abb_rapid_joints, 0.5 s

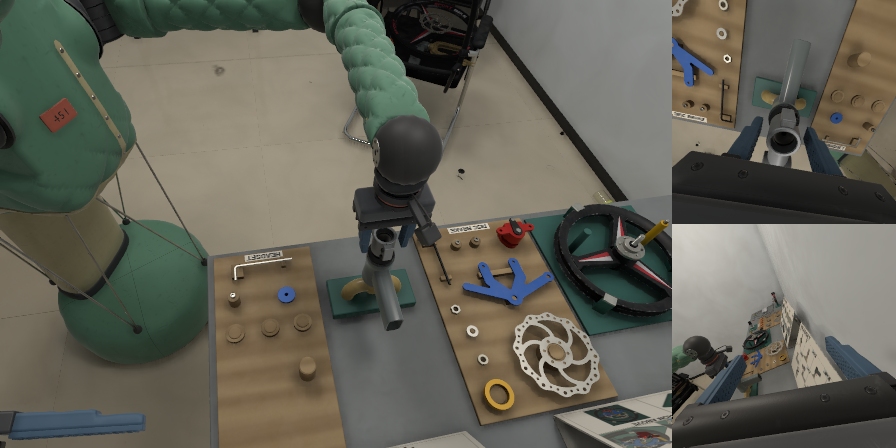R joints 141 -8 111 112 -64 -97 73, 699 -599 449, 91 33 -23, 30 -94 -16, 110. L joints 99 9 -87 76 -83 96 3, 832 -164 193, 0 -1 -100, -91 -42 0, 58. Torso joints 504. Base. Camera 816 -568 772, -10 58 -81, 97 23 5
T_ROB_R: MoveAbsJ [141.0,-8.0,110.5,111.7,-64.4,-97.2,73.1], vmax, fine, tool0;
T_ROB_R: g_MoveTo 110.0;
T_ROB_L: MoveAbsJ [98.9,8.6,-87.0,76.4,-83.0,95.6,3.2], vmax, fine, tool0;
T_ROB_L: g_MoveTo 57.6;
Set_torso [504.3];
Set_base [0.0,0.0,0.0];

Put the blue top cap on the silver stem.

T_ROB_L: MoveAbsJ [99.0,8.7,-86.9,76.5,-82.9,95.8,3.2], vmax, fine, tool0;
T_ROB_L: g_MoveTo 17.6;
